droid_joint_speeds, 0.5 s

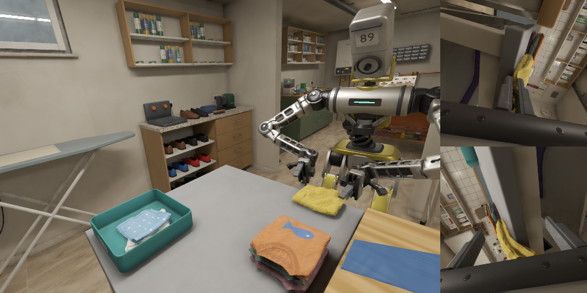R joints 41 51 -98 124 -41 -74 15, 415 -147 3, 95 11 -29, -30 1 -96, 104. L joints 63 20 -123 113 -30 -94 27, 422 26 8, 96 -17 -20, 20 0 98, 7. Torso joints 335. Base. Camera 1188 172 460, -67 -67 -31, -69 72 -7

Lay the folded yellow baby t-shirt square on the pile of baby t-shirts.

[-0.02, -0.10, 0.01, -0.08, -0.05, -0.03, 0.00, 0.06, 0.00, 0.00, 0.00, 0.00, 0.00, 0.00, 0.00, 0.96, 0.000, 0.000, 0.000, 0.000]
